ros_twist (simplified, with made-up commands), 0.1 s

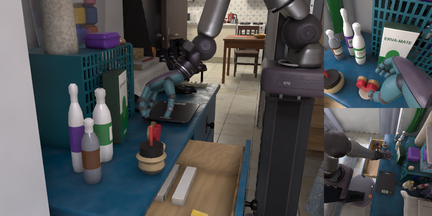R 363 -380 947, 50 4 -87, 8 -100 0, 49, tips 15 15 125, 21 78 125, 4 78 125, -12 79 122, -27 83 111. Camera 1136 -111 1225, -91 -29 -31, -31 95 0

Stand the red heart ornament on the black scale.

twist: {linear: {x: 0.050, y: 0.002, z: -0.091}, angular: {x: 0.02, y: 0.01, z: 0.06}}
gripper: {position: 0.040}
thumb: {thumb_x: 0.000, thumb_y: 0.010, thumb_z: 0.000}
index: {index_x: 0.000, index_y: -0.011, index_z: 0.000}
middle: {middle_x: 0.000, middle_y: -0.012, middle_z: 0.000}
ring: {ring_x: 0.000, ring_y: -0.011, ring_z: 0.000}
little: {little_x: 0.000, little_y: 0.000, little_z: 0.000}
